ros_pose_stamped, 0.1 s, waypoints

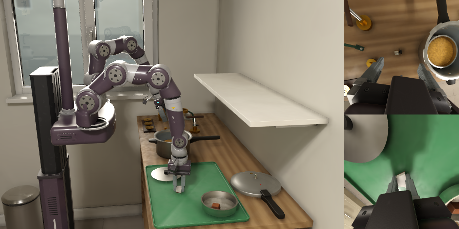R 412 -270 879, 0 0 -100, 96 -27 0, 23. L 447 328 1011, 36 -14 -92, -36 -93 0, 94. Base. Camera 174 -1520 1601, 16 94 -29, 99 -16 0
right_pose: {position: {x: 0.4116, y: -0.2703, z: 0.8793}, orientation: {x: -0.798, y: -0.603, z: 0.002, w: 0.002}}
right_gripper: {position: 0.0232}
left_pose: {position: {x: 0.4467, y: 0.3278, z: 1.0107}, orientation: {x: 0.964, y: -0.179, z: 0.191, w: 0.036}}
left_gripper: {position: 0.0938}
base: {forward: 0.0000, left: 0.0000, turn_left: 0.000}

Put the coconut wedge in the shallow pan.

right_pose: {position: {x: 0.4141, y: -0.2729, z: 0.9125}, orientation: {x: -0.796, y: -0.605, z: 0.000, w: -0.002}}
right_gripper: {position: 0.0193}
left_pose: {position: {x: 0.4464, y: 0.3283, z: 1.0108}, orientation: {x: 0.964, y: -0.179, z: 0.191, w: 0.036}}
base: {forward: 0.0003, left: -0.0002, turn_left: 0.001}
